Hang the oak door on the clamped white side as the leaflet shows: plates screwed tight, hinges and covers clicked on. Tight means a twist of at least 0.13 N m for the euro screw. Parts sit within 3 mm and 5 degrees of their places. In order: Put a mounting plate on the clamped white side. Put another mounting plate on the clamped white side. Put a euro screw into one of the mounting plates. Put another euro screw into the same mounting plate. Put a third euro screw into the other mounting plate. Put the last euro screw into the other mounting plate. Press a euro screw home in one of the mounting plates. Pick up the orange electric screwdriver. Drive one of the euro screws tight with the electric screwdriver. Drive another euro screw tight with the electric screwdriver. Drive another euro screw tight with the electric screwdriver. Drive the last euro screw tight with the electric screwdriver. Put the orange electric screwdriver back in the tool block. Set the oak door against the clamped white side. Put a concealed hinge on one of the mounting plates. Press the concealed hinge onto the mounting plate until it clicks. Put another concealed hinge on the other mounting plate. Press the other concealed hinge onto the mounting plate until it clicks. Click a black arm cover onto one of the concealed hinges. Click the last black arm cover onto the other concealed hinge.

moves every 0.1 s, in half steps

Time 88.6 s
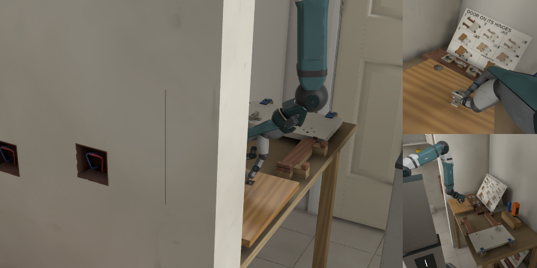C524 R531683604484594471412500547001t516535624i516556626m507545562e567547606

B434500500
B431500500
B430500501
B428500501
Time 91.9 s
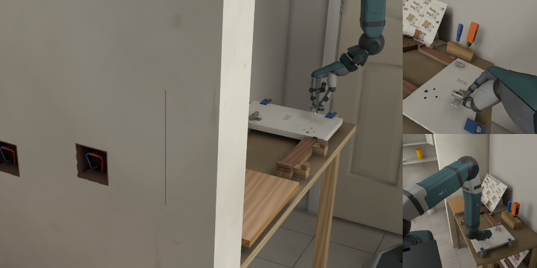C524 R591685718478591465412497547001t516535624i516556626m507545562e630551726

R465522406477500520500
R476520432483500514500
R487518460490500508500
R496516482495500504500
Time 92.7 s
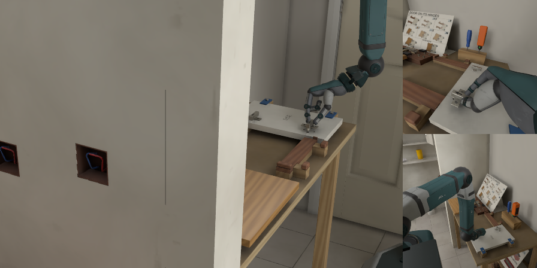C524 R585691702469583453412494547001t516535624i516556626m507545562e628563716

hold
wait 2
R500498500501498504500
R500498500502498506500
R502502499
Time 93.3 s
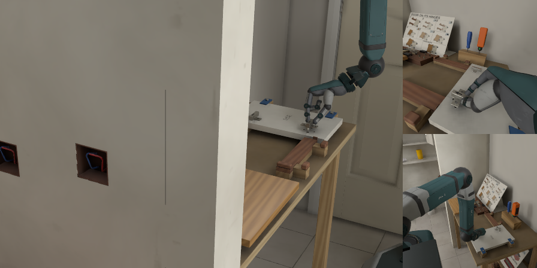C524 R585691702468583454412492546001t516535624i516556626m507545562e628563716

R502504499501500502500
R500504500
R500506500
R500506500
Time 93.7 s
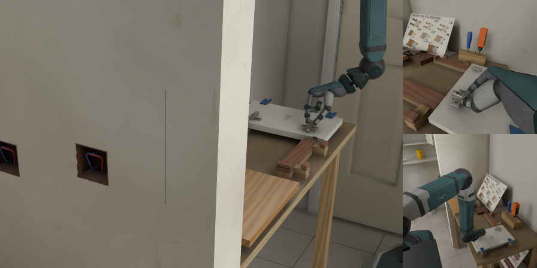C524 R585692702467583454412491546001t516535624i516556626m507545562e628565716

R500506500
R500508500
R500508500
R500508500
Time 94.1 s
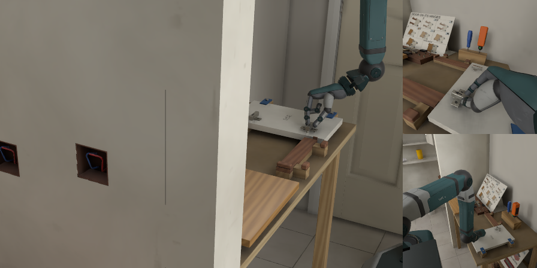C524 R585693702467583454412491546001t516535624i516556626m507545562e628566716

R500506500
hold
hold
Rt501507498i501492497
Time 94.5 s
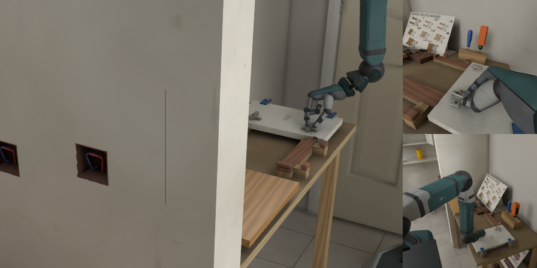C524 R585694702467582454412491546001t516535624i516556626m507545562e628567716

Rt499500500i500499500
Rt500498500i500502500
Rt500496500i500504500
Rt500496500i499504500
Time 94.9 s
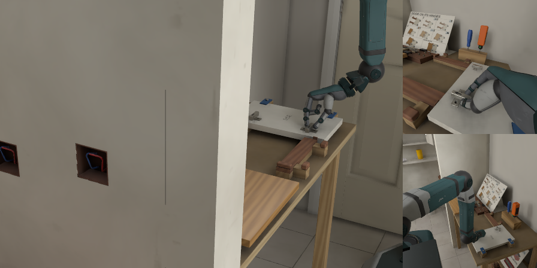C524 R585694702467583454412491546005t516532624i516559626m507545562e628567716

hold
Rt500497500
hold
Rt500499500
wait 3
R500494500
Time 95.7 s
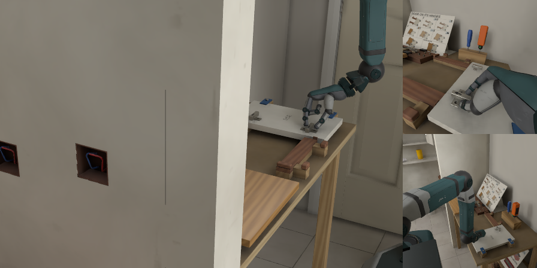C524 R585694702467583454412491546010t516529624i515561626m507545562e628567716

R500482500
R510472505496504501500t500502500i500503499m500499504
R527466512489510504500
R542468520483516506500t499501500m500499508
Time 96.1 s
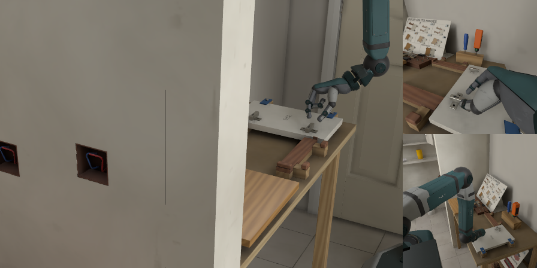C524 R588688704464579451414492551009t516530624i515564625m507544566e628563717

R552478523479518507500i500501500m500500505
R554486524477520507500m500500504
R556492524477520507500m500500502
R557492526477520507500m500500502
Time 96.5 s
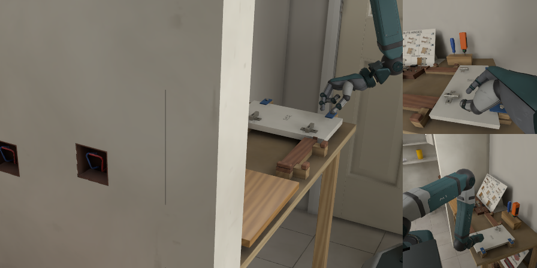C524 R600684709453569446423497564009t515530624i515564625m507544571e628564720

R557492526477520507500m499500502
R544494519481516506500m499500502
Rm500500502
Rm500500502
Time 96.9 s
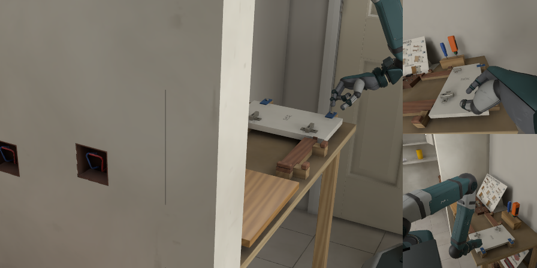C524 R606683713445562443429502570009t515530624i515564625m506544573e627569723

R500500500
hold
B501500500
B507500500
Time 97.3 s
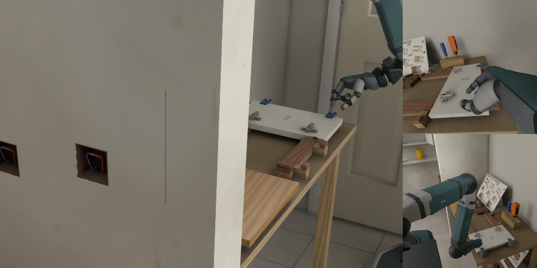C524 R606683712445562443429502570009t515530624i515564625m506544574e627569722

B516500501
R499502496 B526500501
B534500501
B542500501
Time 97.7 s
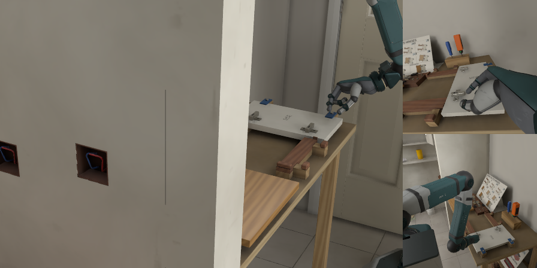C524 R601683701446562443429502570009t515530624i515564625m506544574e623569713

B549500501
B555500501
B560500501
B565500502
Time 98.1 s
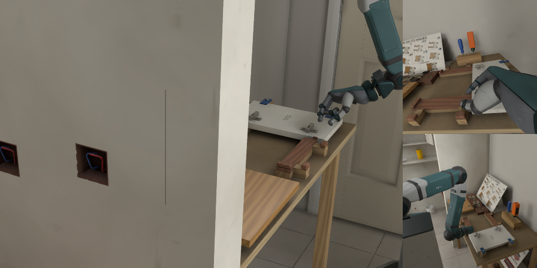C524 R590683680446562443429502570009t515530624i515564625m506544574e613569693

B568500502
B571500502
B572500502
B572500502
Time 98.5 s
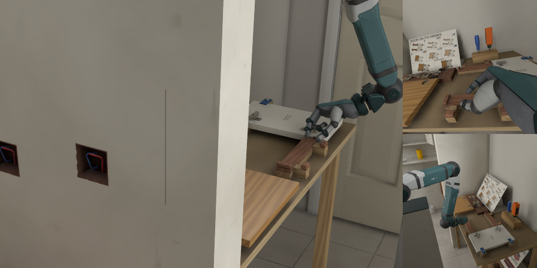C524 R577683652446562443428502570009t515530624i515564625m506544574e599569666

B571500502
B569500502
B566500502
B562500502
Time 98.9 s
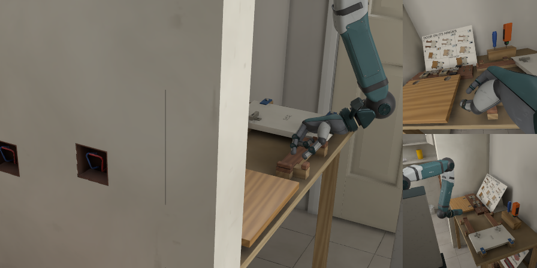C524 R566683628446562443428502569009t515530624i515564625m506544574e587569639

B557500502
B550500501
B543500501
B536500501
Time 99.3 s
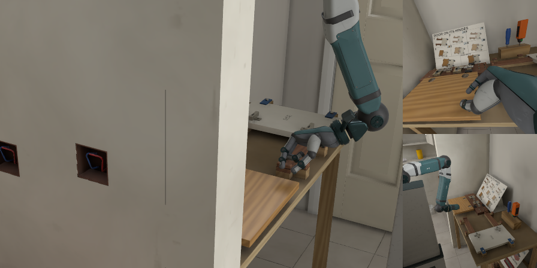C524 R555683606447562442428502569009t515530624i515564625m506544574e577569619

B528500501
B519500500
B510500500
B504500497
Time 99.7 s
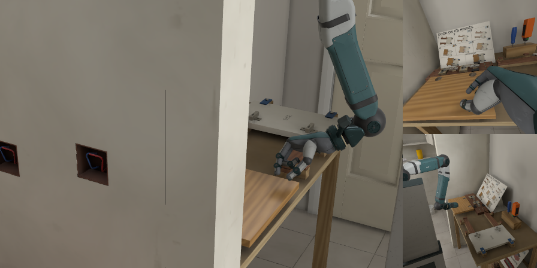C524 R552683600447562442427502569009t515530624i515564625m506544574e573569611

B505500489
B511500476
R497502499 B518500463
B524499452
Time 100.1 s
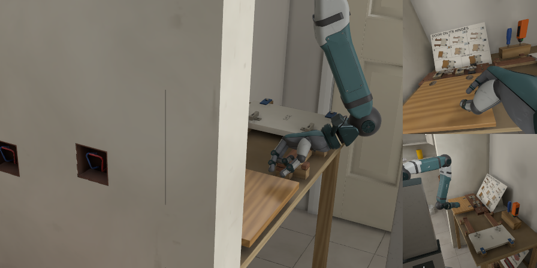C524 R548683604442562447433502574009t515530624i515564625m506544574e570569612

B529499443
B532498435
R500500500 B535498429
B538497424
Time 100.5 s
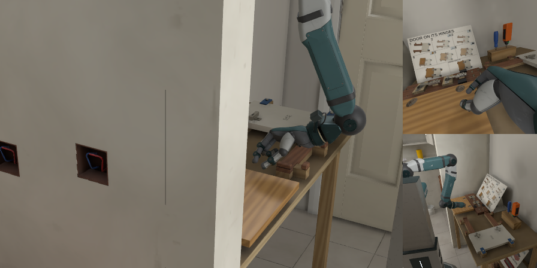C524 R538683616433562459449502586009t515530624i515564625m506544574e562569619

B540497422
R499500503 B540497421
B539497423
B537497427
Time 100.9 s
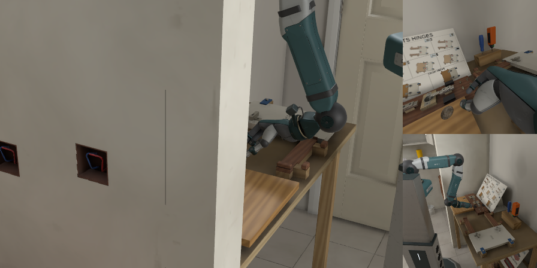C524 R529683632425562476471502596009t515530624i515564625m506544574e554569629

B534498433
R500500500 B530498441
B526499448
B521499459
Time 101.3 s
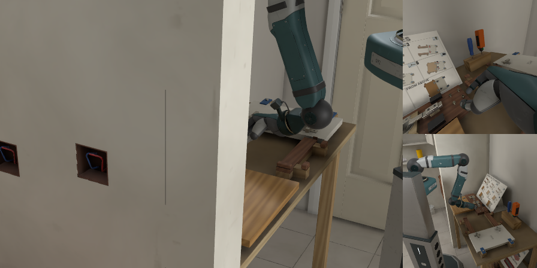C524 R525683644422562489487502599009t515530624i515564625m506544574e549569638

R502500499 B515499471
B508499483
R502498499
hold
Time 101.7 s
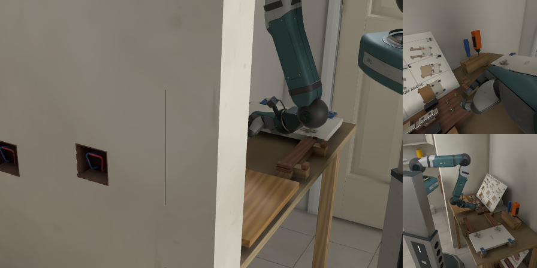C524 R525683647422562492491502600009t515530624i515564625m506544574e547569641

hold
hold
hold
hold
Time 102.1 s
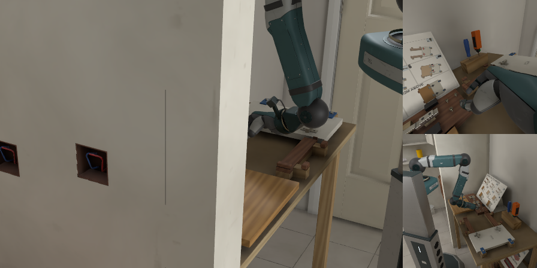C524 R525683647422562492491502600009t515530624i515564625m506544574e547569641

hold
R484516507
R467532515500498500500
R459540517500496500500
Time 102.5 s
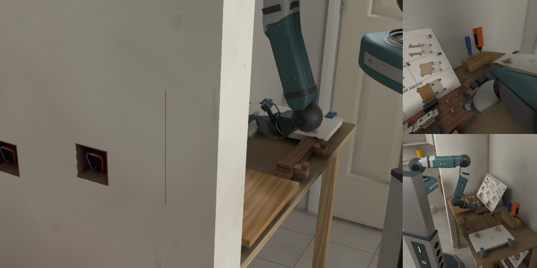C524 R520687649422562491490502599009t515530624i515564625m506544574e547571640

R463540516
R474536511500498500500
R485530505
R492524502
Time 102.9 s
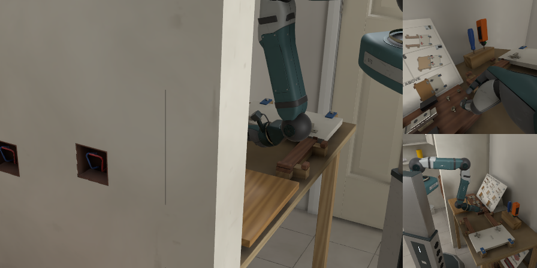C524 R515694650422561490489502599009t515530624i515564625m506544574e546577639

R496518501
R498510501
R498506501
R500502500500500500500
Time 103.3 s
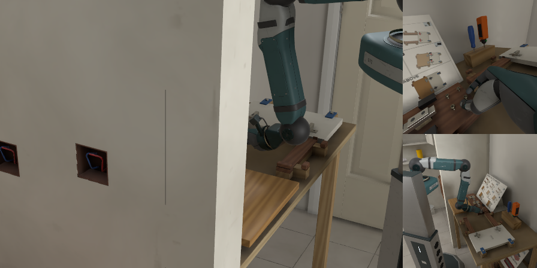C524 R515697650422561490489502599009t515530624i515564625m506544574e546580639

hold
R500500500
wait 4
Rt500504500i500496500
R497500499
Ri500496500
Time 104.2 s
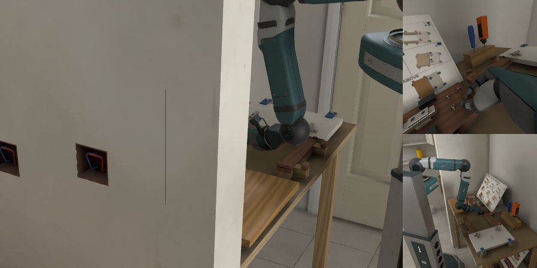C524 R515697650422561490488502599005t515533624i516562625m506544574e546580638

Rt500503500i500495500
Rt500503500
Ri501495500
Rt500499500i500498499
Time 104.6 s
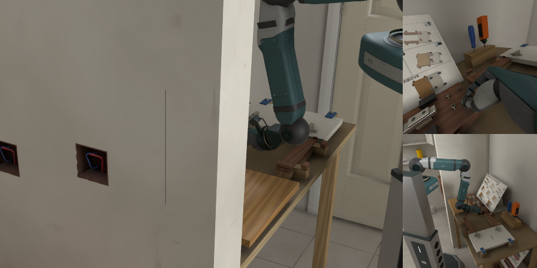C524 R514697650422561490488502599001t515535624i516558626m506544574e546580638

Rt500500499i500498499m500500498
hold
Rt500502500m500500497
hold
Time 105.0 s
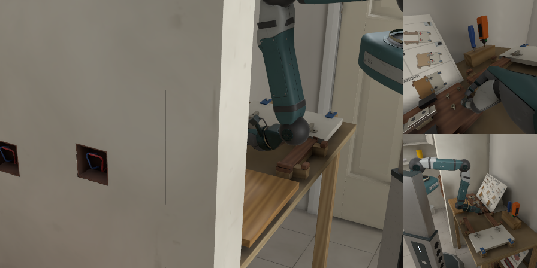C524 R514697650422561490488502599002t515534624i516557625m506544572e546580638

hold
R500496500
R500492500
hold
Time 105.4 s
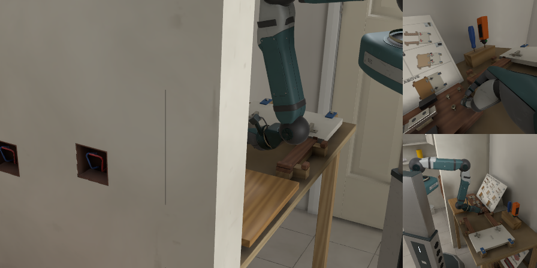C524 R514696650422561490488502599002t515534624i516557625m506544571e546579638

Rt500503499
hold
hold
R500496500
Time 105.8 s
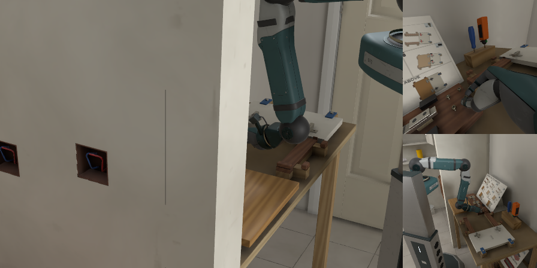C524 R514696650422561490488502599001t515535624i516558625m506544571e546579638

R500490500
R500488500
R501484502
R507462515502504499500
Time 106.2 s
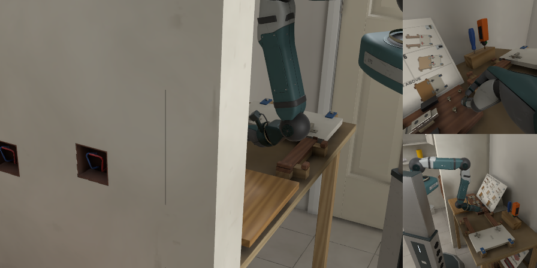C524 R514693651422561490488502599001t515535624i516558625m506544571e546577639

R515444533502508499500
R524456560500514500500
R532484580500520500500
R538498591500522500500
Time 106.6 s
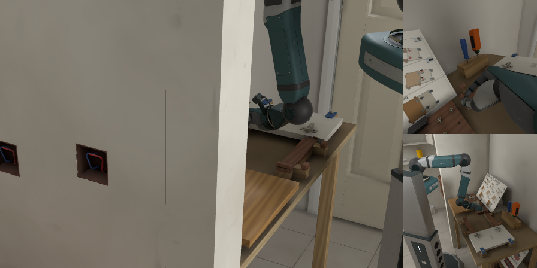C524 R519685662421562498498501600001t515535624i516558625m506544571e551568645

R539502593500522500500
R540502592500522500500
R541500594500522500500
R541500594500520500500
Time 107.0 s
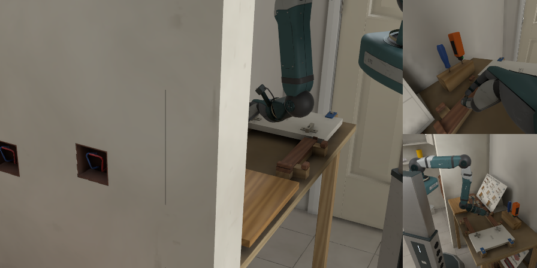C524 R526686679422561508512502599001t515535624i516558625m506544571e561568654

R541500594500518500500
R541500594500518500500
R541500594500518500500
R541500594500516500500
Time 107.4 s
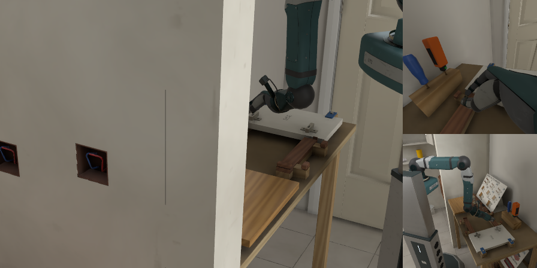C524 R534686702423561520527502596001t515535624i516558625m506544571e570568661

R540500590499516498500
R535506575499512498500
R529512556502508499500
R518518530502506499500
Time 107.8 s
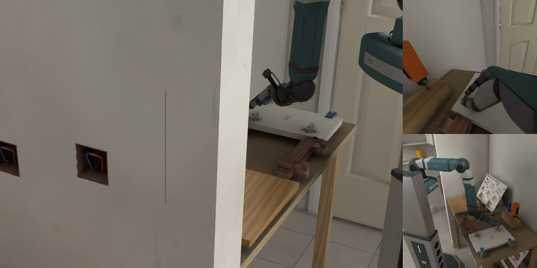C524 R540687718426562527535502594001t515535624i516558625m506544571e577570665

R508520512
R503518503
R503510501
R503504501
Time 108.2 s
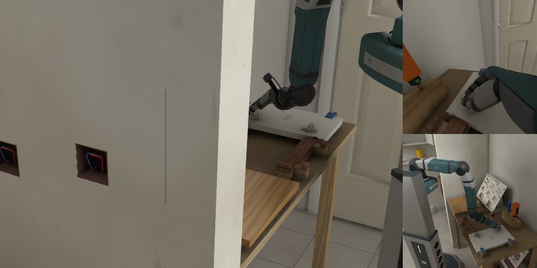C524 R541691720426561528536502593001t515535624i516558625m506544571e578573665

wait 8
R499500498
hold
hold
R500500500500500500500
hold
hold
R497500499
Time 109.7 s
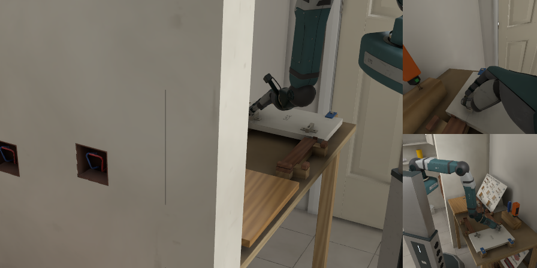C524 R541691720426562528536502593001t515535624i516558625m506544571e578574665

R496502499
R496504501
R498504501
R499504498
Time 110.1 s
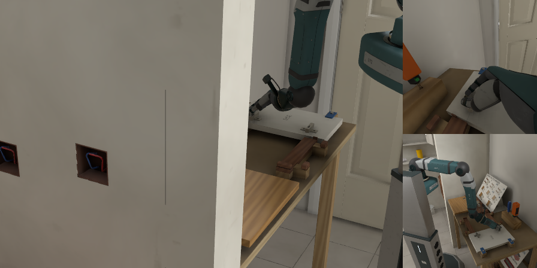C524 R541692720426561527536502593001t515535624i516558625m506544571e578574665

R499504498
R500502500500500500500
hold
hold
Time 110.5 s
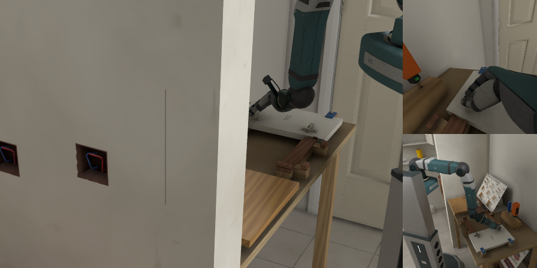C524 R541692720426561527536502593001t515535624i516558625m506544571e577575665

R498500501
R497502503
R495502504
R495502504
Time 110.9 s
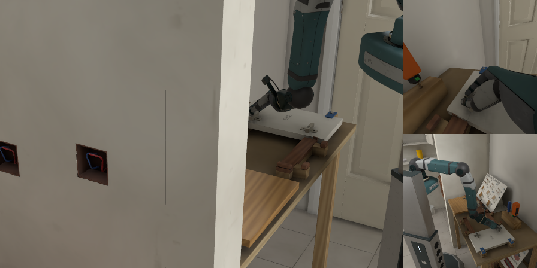C524 R540693720426561527536502593001t515535624i516558625m506544571e577575665

Rt501501500i500498500
R499502498
R503502497
R505502496
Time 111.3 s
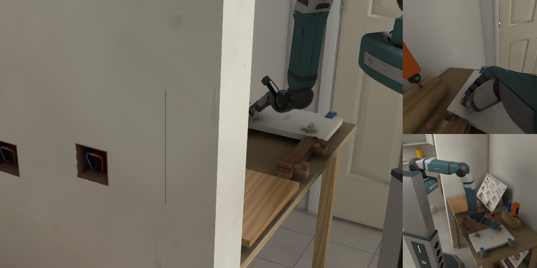C524 R540693720426561527536502593001t516535624i516558626m506544571e577576665

R506502498t500503499i500497499
R504504499
R504502499
R505500496
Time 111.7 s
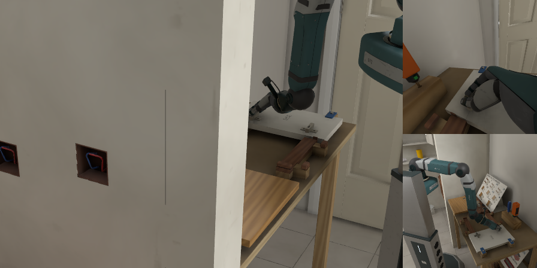C524 R541693720426561527536502593001t516535624i516557626m506544571e578576665

R503498497
R500494500
R498492501
R498492501
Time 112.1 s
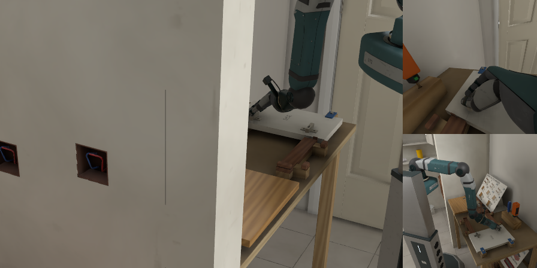C524 R541692720426561527536502593000t515536624i516557626m506544571e578575665

hold
hold
hold
R500490500t500499500
R498478494t500497501i500503500m500500501
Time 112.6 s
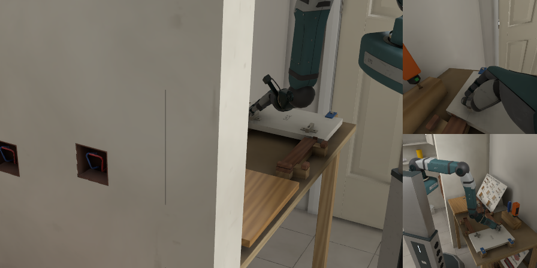C524 R541692720426561527536502593000t516537624i516556625m506544571e578574665

R490468470500496500500t499494501i499507500m500500502
R478464444500492500500t500494501i499508501
R468476420501488502500i499506500m500500502
R463494405501486502500t500498500
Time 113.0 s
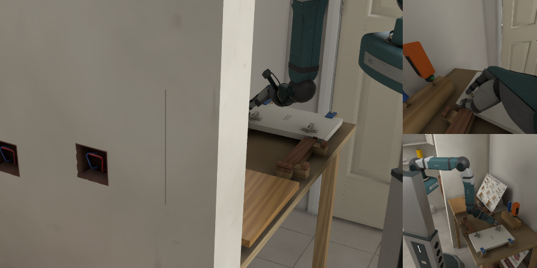C524 R538685712425561524532502595007t515531625i515562626m506544573e574567663

R458504398501482502500
R456506398501482502500
R458506398501482504500
R458506398501480504500
